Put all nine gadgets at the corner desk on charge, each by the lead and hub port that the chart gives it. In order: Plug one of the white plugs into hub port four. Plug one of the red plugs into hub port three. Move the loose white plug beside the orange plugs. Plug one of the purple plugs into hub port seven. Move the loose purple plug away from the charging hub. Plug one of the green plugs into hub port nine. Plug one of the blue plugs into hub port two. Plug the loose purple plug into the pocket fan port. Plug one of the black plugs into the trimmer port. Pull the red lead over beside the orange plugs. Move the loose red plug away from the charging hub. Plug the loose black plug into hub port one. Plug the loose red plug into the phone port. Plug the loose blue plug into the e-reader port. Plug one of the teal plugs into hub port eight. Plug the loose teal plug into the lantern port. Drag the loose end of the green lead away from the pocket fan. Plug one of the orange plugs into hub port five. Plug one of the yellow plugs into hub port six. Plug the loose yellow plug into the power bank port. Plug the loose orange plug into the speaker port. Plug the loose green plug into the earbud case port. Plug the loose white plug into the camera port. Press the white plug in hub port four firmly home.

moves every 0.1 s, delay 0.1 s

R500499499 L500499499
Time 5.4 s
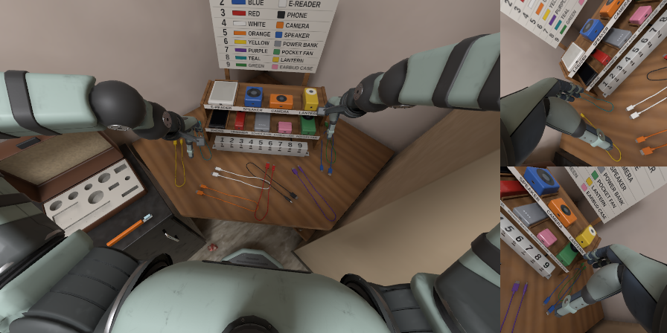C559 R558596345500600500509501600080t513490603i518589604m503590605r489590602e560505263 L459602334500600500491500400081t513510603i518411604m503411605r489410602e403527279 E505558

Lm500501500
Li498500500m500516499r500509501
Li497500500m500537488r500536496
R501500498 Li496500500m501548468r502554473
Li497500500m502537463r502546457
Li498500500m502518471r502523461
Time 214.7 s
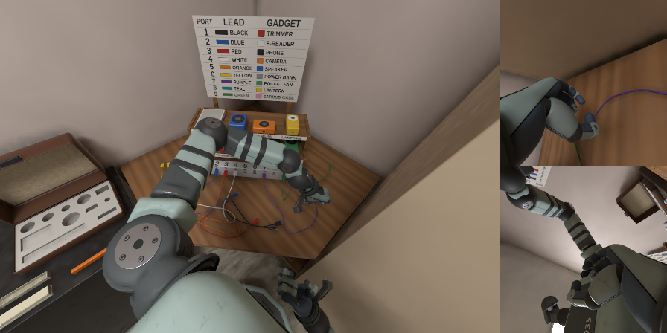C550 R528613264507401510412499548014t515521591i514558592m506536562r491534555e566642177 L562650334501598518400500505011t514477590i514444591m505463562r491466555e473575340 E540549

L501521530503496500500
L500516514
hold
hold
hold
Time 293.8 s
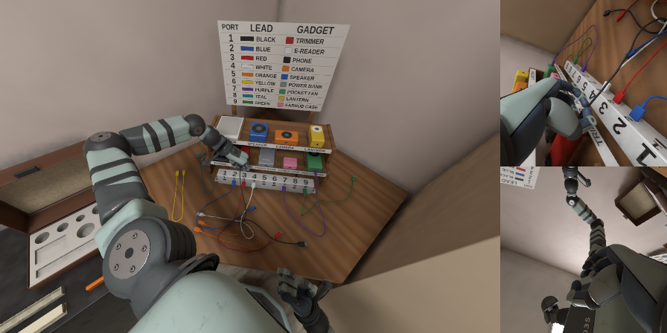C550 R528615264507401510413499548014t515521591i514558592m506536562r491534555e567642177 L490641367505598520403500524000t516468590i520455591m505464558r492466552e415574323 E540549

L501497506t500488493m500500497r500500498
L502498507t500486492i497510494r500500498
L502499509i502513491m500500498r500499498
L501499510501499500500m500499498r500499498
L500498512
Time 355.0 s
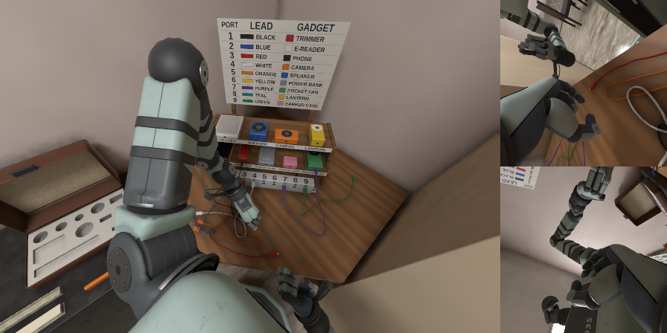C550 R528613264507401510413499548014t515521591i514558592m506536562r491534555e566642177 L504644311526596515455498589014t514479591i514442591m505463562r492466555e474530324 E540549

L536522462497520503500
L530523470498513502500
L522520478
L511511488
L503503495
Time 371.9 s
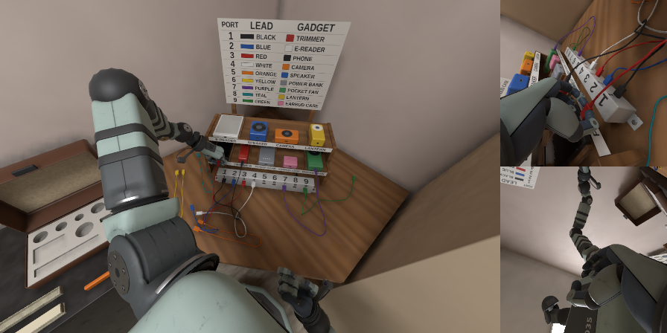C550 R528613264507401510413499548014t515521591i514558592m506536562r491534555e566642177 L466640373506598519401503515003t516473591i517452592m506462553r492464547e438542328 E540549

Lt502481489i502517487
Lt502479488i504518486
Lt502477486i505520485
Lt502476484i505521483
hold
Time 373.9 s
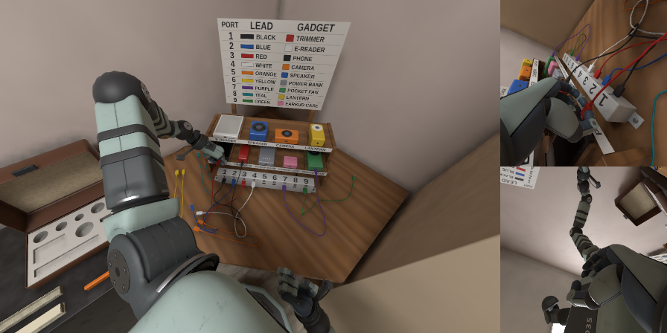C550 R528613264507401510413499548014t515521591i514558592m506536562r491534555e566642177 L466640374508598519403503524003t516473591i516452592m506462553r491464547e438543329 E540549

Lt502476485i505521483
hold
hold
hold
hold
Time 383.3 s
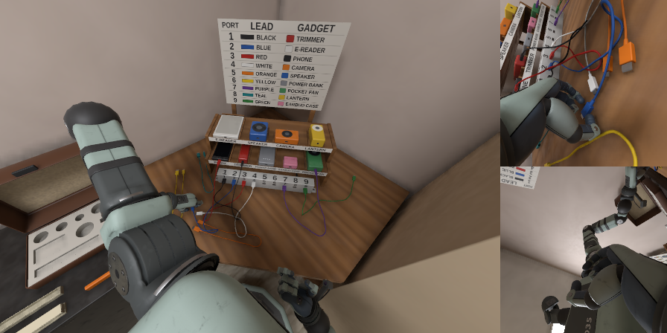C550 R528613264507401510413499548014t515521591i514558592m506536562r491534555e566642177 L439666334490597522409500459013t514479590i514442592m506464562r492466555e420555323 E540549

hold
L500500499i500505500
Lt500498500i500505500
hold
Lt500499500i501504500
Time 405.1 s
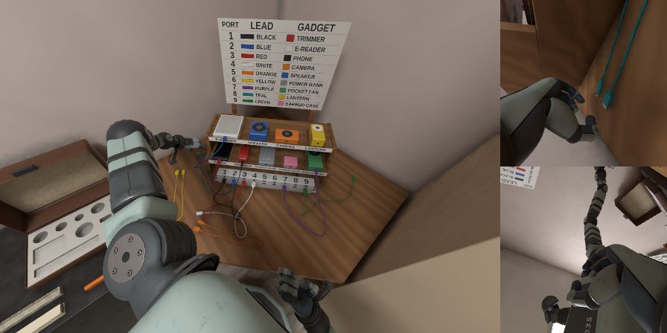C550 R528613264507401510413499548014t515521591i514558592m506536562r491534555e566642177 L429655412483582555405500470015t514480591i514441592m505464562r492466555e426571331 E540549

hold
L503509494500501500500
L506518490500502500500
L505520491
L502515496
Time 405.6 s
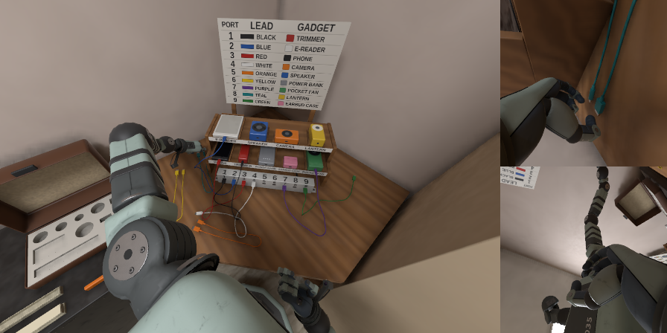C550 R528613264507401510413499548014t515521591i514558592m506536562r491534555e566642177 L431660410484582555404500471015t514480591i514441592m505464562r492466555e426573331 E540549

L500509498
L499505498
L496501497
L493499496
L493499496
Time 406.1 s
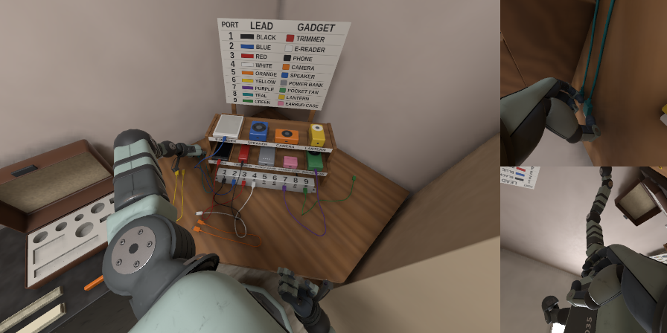C550 R528613264507401510413499548014t515521591i514558592m506536562r491534555e566642177 L430664409484582555404500471015t514480591i514441592m505464562r492466555e426578331 E540549

L493500497
L496501498
L498502498t500499500i500502500
Lt501495500i501505500
L500500498
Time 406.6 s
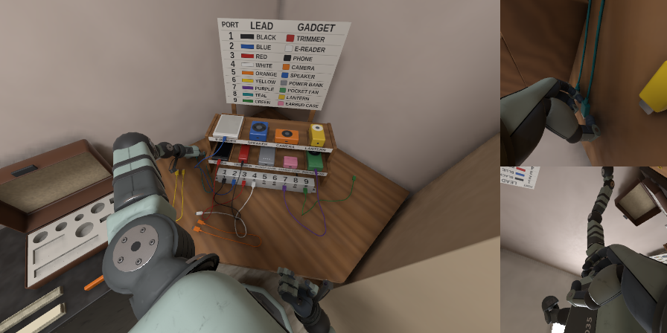C550 R528613264507401510413499548014t515521591i514558592m506536562r491534555e566642177 L428665409484582555404500472015t514480591i514442592m505464562r492466555e425580330 E540549

Li501505500
Li500505500
Lt500498500i500505500
Li500505500
Lt500497500i501505500
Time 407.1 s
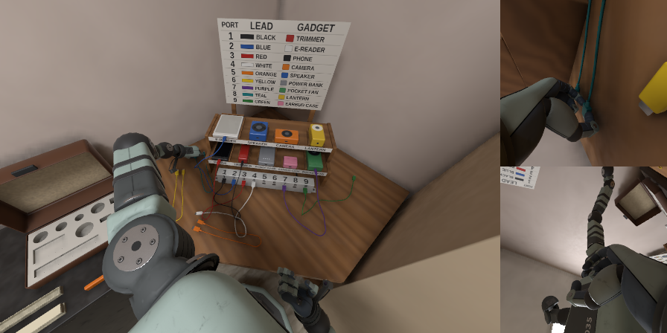C550 R528613264507401510413499548014t515521591i514558592m506536562r491534555e566642177 L428665409484582555404500472007t514475591i515448592m505464562r492466555e425580330 E540549

Lt500500499i500502499
Lt501498498i501504497m500500498r500500498
Lt500498498m500500497
Lt501496499i501504499r500500497
Lm500500497
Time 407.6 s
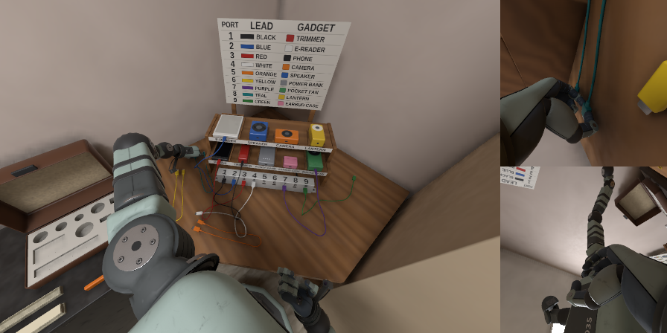C550 R528613264507401510413499548014t515521591i514558592m506536562r491534555e566642177 L428665409484582555404500471005t514475590i515450591m505464560r492466554e425580330 E540549

Lr500500498
Lm500500497r500500498
L500499499t501495498i501505498r500500498
L501494499t501490495i501510495r500500498
L501487499t502485492i503514491m500499498r500499498
L502477498t501489495i502511494r500499498
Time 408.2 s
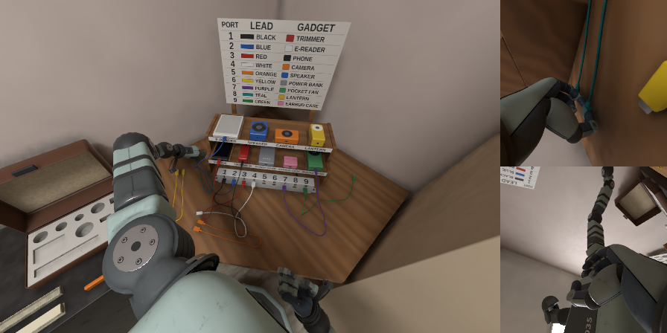C550 R528613264507401510413499548014t515521591i514558592m506536562r491534555e566642177 L428665409484582555404500471005t515474590i515450592m505464556r492466550e425579330 E540549

L500470496t500493497i501507497m500500498r500499498
L494469488498500499500m500499498
L486473477495499498500r500499498e495470493
L481474467493499498500t501493497e495468491
L478473461493499498500t501491496i502508495
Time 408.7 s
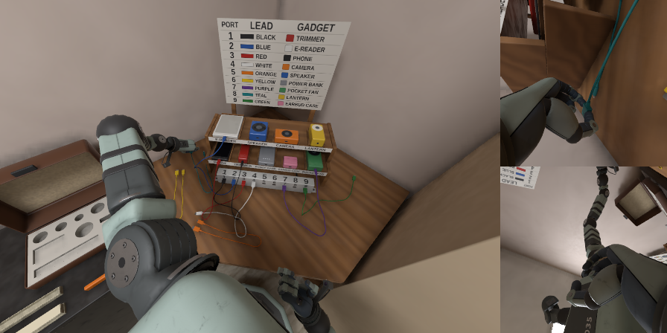C550 R528613264507401510413499548014t515521591i514558592m506536562r491534555e566642177 L425651404484584552404500471006t514474590i515450592m505462553r492464548e424565329 E540549

L478474457493498498500t501490495i502510494
L480478453492498498500t501488495i502511494
L482482451492498497500t501487494i502512493
L484485451492499497500t502485493i503514492
L488489450492499497500t502484492i503515491
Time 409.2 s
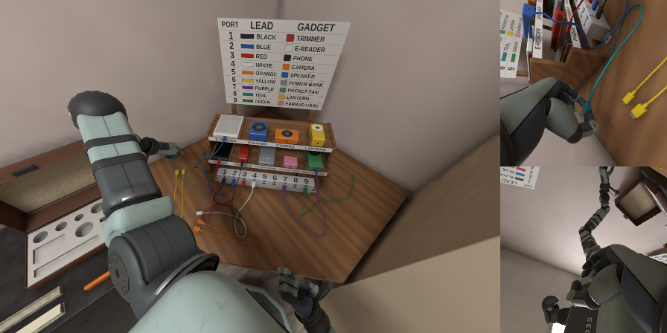C550 R528613264507401510413499548014t515521591i514558592m506536562r491534555e566642177 L415640381487591540405500468006t514474590i515450592m505462553r492464547e424549324 E540549

L492492449492499497500t502483492
L496496447492499497500t502483491i503516490e498487492
L500499447492499497500e496487490
L502501447492499497500e497491493
L503503447492499497500e495493492
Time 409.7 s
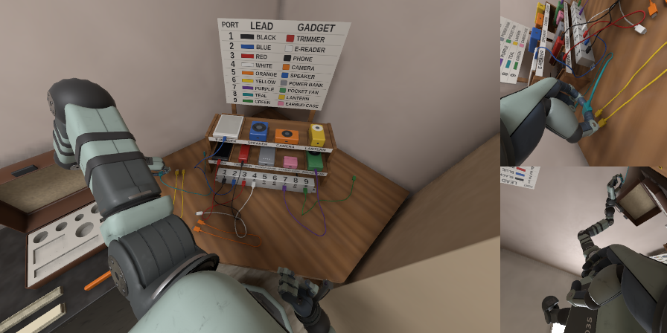C550 R528613264507401510413499548014t515521591i514558592m506536562r491534555e566642177 L411637354491596526406500466006t514474591i516450592m505462553r492464547e424542321 E540549

L506505448492498497500e495496494
L509507449493498497500e497501498
L510509449492499497500e497506502
L511510451492499497500
L510509458493499498500
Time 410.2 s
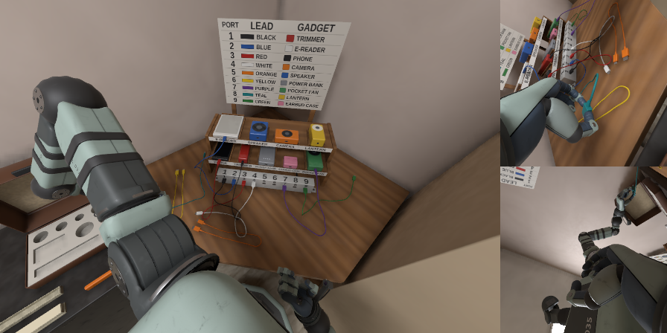C550 R528613264507401510412499548014t515521591i514558592m506536562r491534555e566642177 L414641326495599512407500464006t514474591i515450592m505462553r492464547e422542319 E540549

L507506468495499498500t502485492i502514491
L504503481t502484492i503515491
Lt502489495i502512494m500500499
Lt502492497i500508496
hold
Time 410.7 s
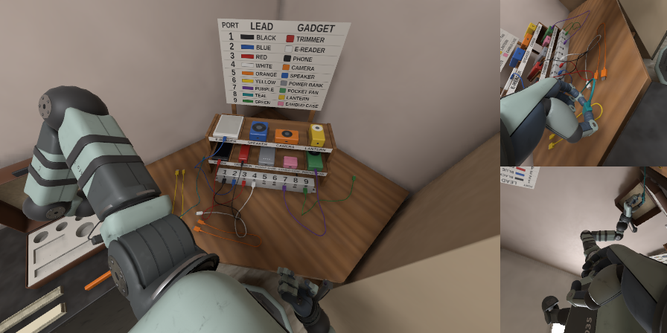C550 R528613264507401510413499548014t515521591i514558592m506536562r491534555e566643177 L418644312498600505407500462005t514474591i517450592m505462553r492464547e420546320 E540549

Lt502492496i496508495
hold
hold
Li501507496
hold
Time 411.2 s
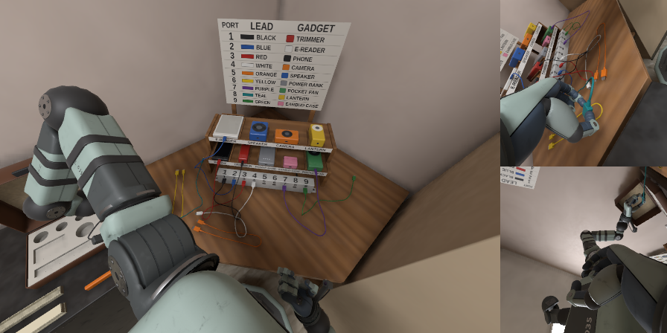C550 R528613264507401510413499548014t515521591i514558592m506536562r491534555e566643177 L418644312498600505407500462006t516475591i515450592m505462552r492464547e420546320 E540549

hold
hold
hold
hold
hold
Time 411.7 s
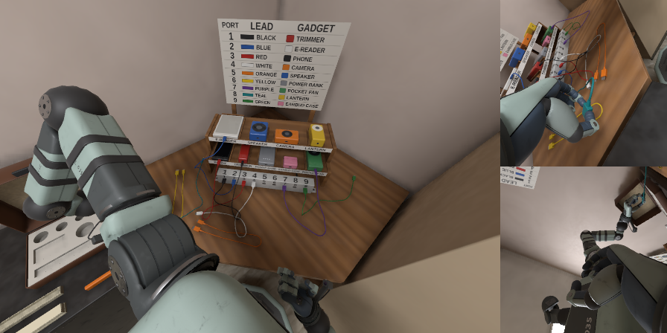C550 R528613264507401510413499548014t515521591i514558592m506536562r491534555e566643177 L418644312498600505407500462006t516474591i515450592m505462552r492464547e420546320 E540549

hold
B500500501
B498495509
B495487524
B492478542
B490470555
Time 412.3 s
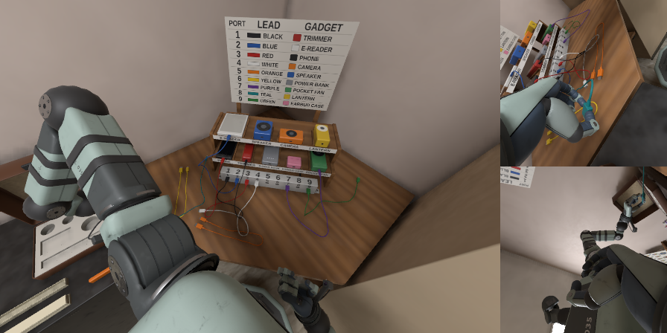C550 R529613263507401510412499548014t515521591i514558592m506536562r491534555e566642175 L418645312498600505407500462006t516474591i515450592m505462552r492464547e422545320 E540549

B489465564
B488462569
B488463569
B489466563
B491472553
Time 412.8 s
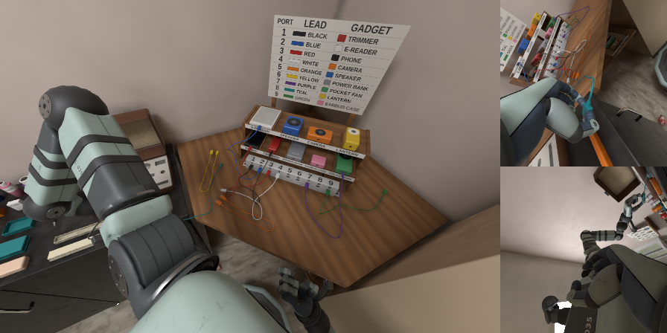C550 R528613264507401510413499548014t515521591i514558592m506536562r491534555e564643178 L418644313498600505407500462006t516474591i515450592m505462552r492464547e422545324 E540549

B494480539
B497489521
Lt499492496
hold
hold
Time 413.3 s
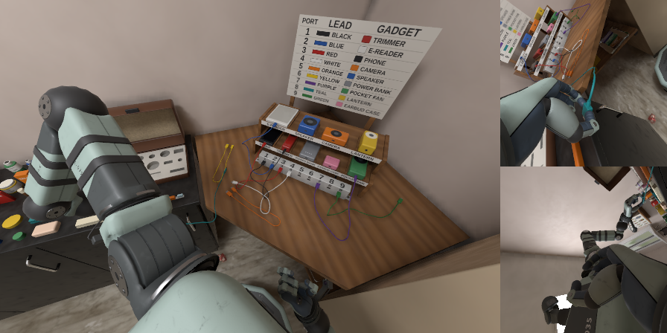C550 R528613264507401510413499548014t515521591i514558592m506536562r491534555e566643178 L417644313498600505407500462006t515474591i515450592m505462552r492464547e420546320 E540549

hold
hold
hold
hold
hold
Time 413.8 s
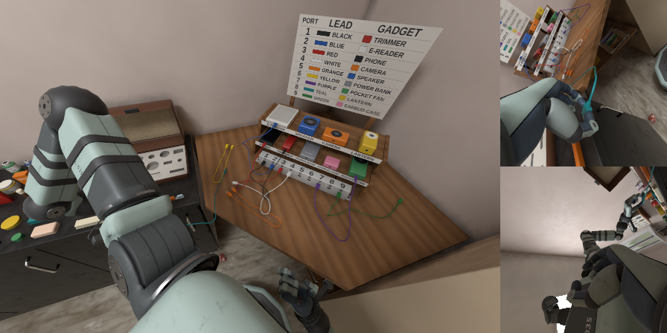C550 R528613264507401510413499548014t515521591i514558592m506536562r491534555e566642177 L418644313498600505407500462006t515474590i515450592m505462552r492464547e420545320 E540549

L509488512499501499500e510480496
L517475525498502499500e522466495
L524464534497502499500
L527460537497503499500
L529457538498505499500
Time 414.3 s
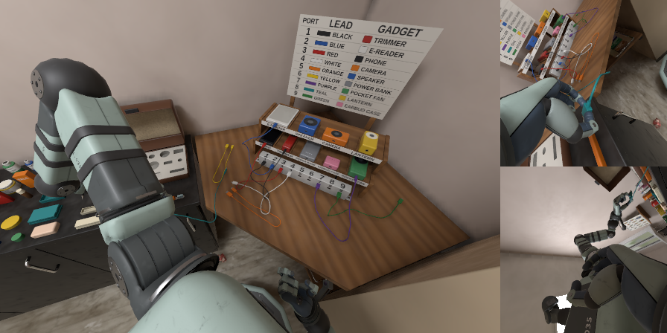C550 R528613264507401510413499548014t515521591i514558592m506536562r491534555e566643177 L425633324500600502406500465006t515474590i515450592m505462552r492464547e429534318 E540549

L530456536499506499500
L530455533500508500500
L531454530500509500500
L532454529500509499500
L533455530500509499500
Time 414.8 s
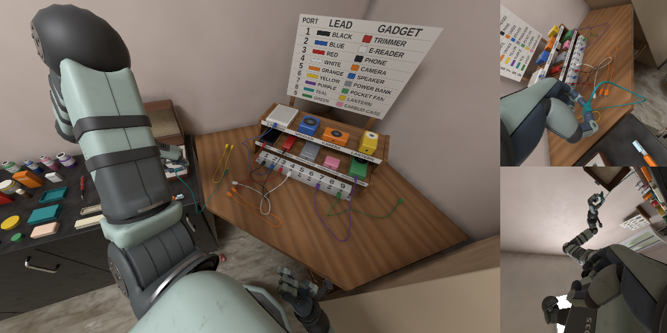C550 R528613264507401510413499548014t515521591i514558592m506536562r491534555e566643177 L441610342500600500403500477006t514474590i515450592m505462552r492464547e447519313 E540549

L536459528500509500500e506486482
L542462526500509500500e503489484
L548467523501509500500t501491496i502509495
L553472521501509500500t501492497i502508496
L556476519500509500500
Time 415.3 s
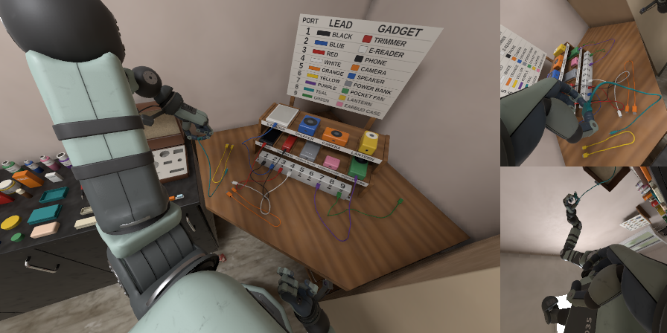C550 R528613264507401510413499548014t515521591i514558592m506536562r491534555e566643177 L464590357500600500400500494006t514474590i515450592m505462552r492464547e453512305 E540549

L558478517500509500500t501491496i501509495
L559482511501509499500t501489495i501510494
L561488505503509499500t502488494i502512493
L561498496506508499500t502486493i503513492
L561506487509507499500t502485492i503514491
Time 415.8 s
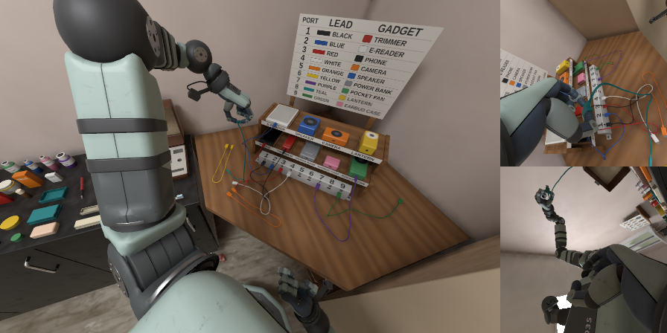C550 R528613264507401510413499548014t515521591i514558592m506536562r491534555e566642177 L496581364500600502401500510006t515474591i515450592m505462552r492464547e461514308 E540549

L561511482510506498500t502483491i504516490
L559515480510506498500t501487494i502512493
L554523480510506498500t501489495i502510494
L550531479510507498500t501488494i502511493
L545538479509507497500t501490495i499510494
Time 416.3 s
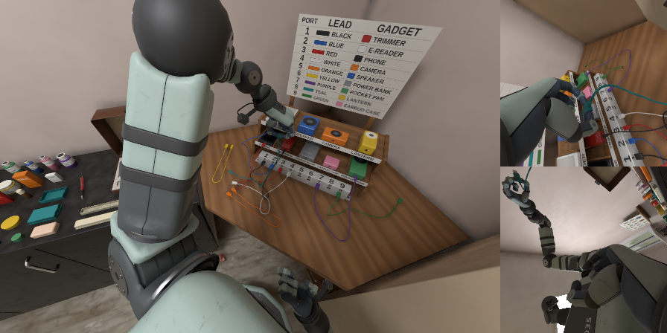C550 R528613264507401510413499548014t515521591i514558592m506536562r491534555e566642177 L527591356504598519403500522005t515474590i517450592m505462552r492464547e484513301 E540549

L541542478509506497500t502488494i501512493
L539544478509506497500t501490495i499510494
L539544478509507497500t502488494i502511493e523515501
L539545480509507497500t501489495i502510494e517517508
L539546483509506496500t501487494i502511493e516521513
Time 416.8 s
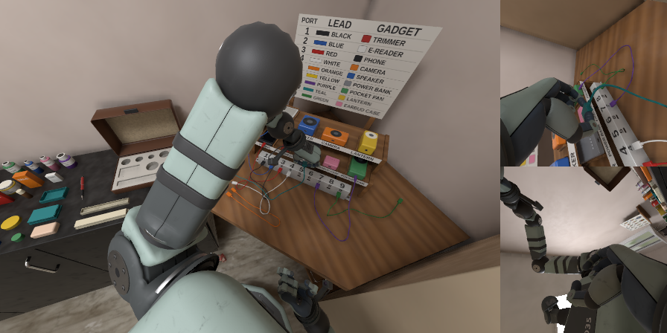C550 R528613264507401510413498548014t515521591i514558592m506536562r491534555e565643177 L549614345512593534406500535006t515474590i516450592m505462552r492464547e502520297 E540549

L538549487509507496500t502486493i501513492e519529517
L538549489509507496500t502484492i503514491e520535519
L538550490509507496500t502483491i503515490e518539521
L536548491508506496500e519543518
L530541493507505496500e516540513
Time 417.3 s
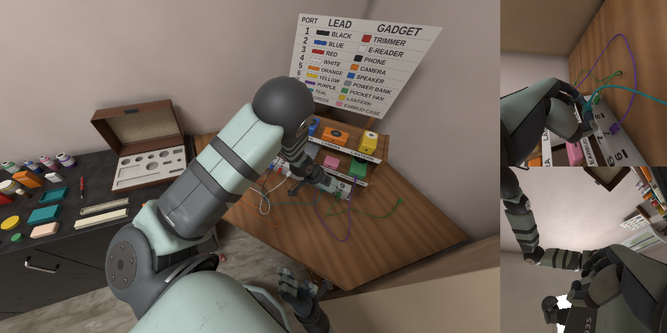C550 R528613264507401510413499548014t515521591i514558592m506536562r491534555e565642177 L571640339523586546411500546006t514474590i516450592m505462552r492464547e511536306 E540549

L523532493506504497500t503483491i502516490e509534513
L513517496503503498500
L503504499501501499500t503485493i502514492
Lt502490496i501510495
Lt502492497i501508496
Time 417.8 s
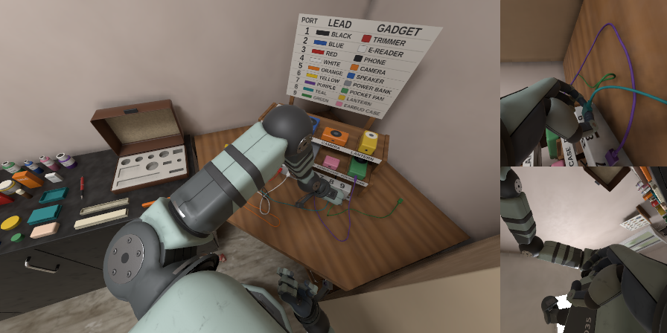C550 R528613264507401510413499548014t515521591i514558592m506536562r491534555e565642177 L579651337529582550413500550006t515474591i515450592m505462552r492464547e516550311 E540549

hold
hold
L499500501
hold
hold
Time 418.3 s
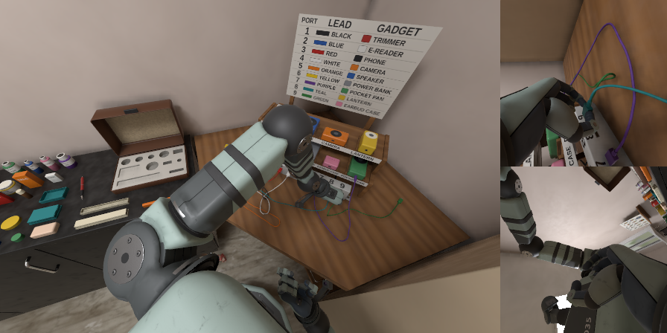C550 R528613264507401510413499548014t515521591i514558592m506536562r491534555e565642177 L579651337529582550413500550006t515475591i515450592m505462552r492464547e516549311 E540549

hold
L501497496
L503496494
L503497495
hold
hold
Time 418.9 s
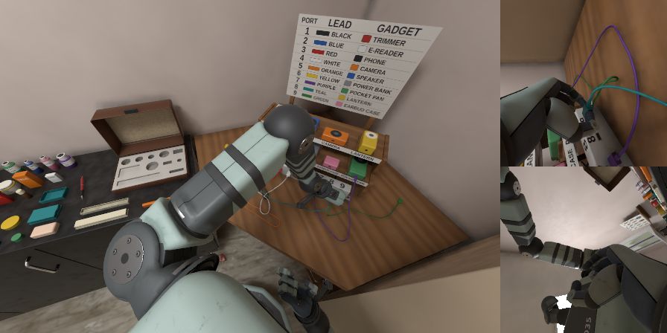C550 R528613264507401510413499548014t515521591i514558592m506536562r491534555e565642177 L580650336529582550413500550006t515475591i515450592m505462552r492464547e516549310 E540549

hold
L500506509499503501500
L501513519498505502500
L501517525498506502500
L501516524498506502500
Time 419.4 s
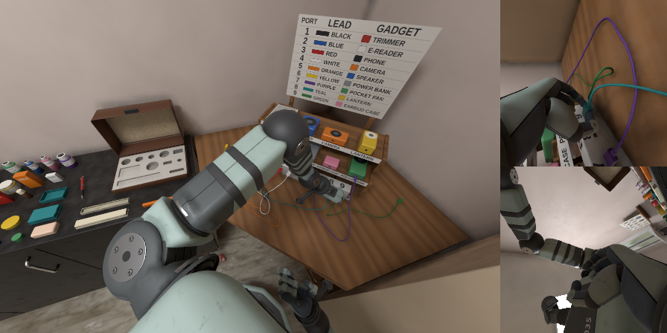C550 R528613264507401510412499548014t515521591i514558592m506536562r491534555e565642177 L581654341529583547416499554006t515475591i515450592m505462552r492464547e515553313 E540549

L502510517499504501500t500491496
L503503509t500492496
hold
L500498500
hold
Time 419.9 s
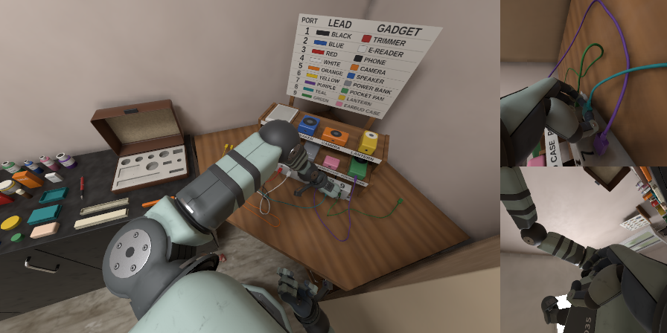C550 R528613264507401510413499548014t515521591i514558592m506536562r491534555e565642177 L582658347530584545418499558006t515475591i515450592m505462552r492464547e514562318 E540549

hold
L499499501500499499500t501490496i502509495
L499499501500497498500t501487494i502511493
L499500501499498498500i502512493
L500499501t501486494
